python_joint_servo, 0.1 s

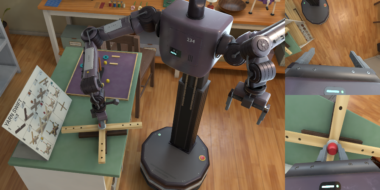R joints 60 52 -78 94 -78 -19 163, 451 -258 912, 0 0 -100, 57 82 0, 31. L joints 15 140 3 124 -74 51 126, 330 361 1291, 0 0 -100, 0 100 0, 110. Torso joints 853. Base. Camera 1098 418 2084, -58 -38 -72, -56 83 1
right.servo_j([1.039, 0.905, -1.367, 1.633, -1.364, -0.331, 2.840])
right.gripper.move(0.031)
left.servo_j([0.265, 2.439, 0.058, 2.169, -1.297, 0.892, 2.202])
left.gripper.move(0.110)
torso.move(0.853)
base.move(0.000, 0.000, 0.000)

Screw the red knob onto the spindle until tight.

right.servo_j([1.035, 0.900, -1.371, 1.625, -1.358, -0.334, 2.837])
right.gripper.move(0.041)
left.servo_j([0.262, 2.440, 0.060, 2.166, -1.297, 0.893, 2.202])
